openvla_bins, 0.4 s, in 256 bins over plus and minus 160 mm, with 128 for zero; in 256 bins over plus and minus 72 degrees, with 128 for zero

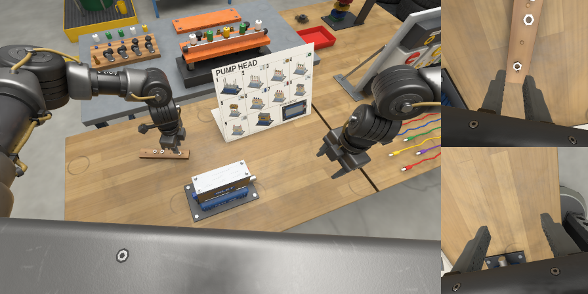R 327 52 625, -1 49 87, 35 82 -46, 68. L -164 0 776, 0 50 87, 13 -86 50, 24. Base. Head 3 60. Camera 753, 0 -50 -87

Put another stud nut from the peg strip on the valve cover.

128 128 128 128 128 128 157 127 130 136 128 126 124 56 128 128 128 128 128
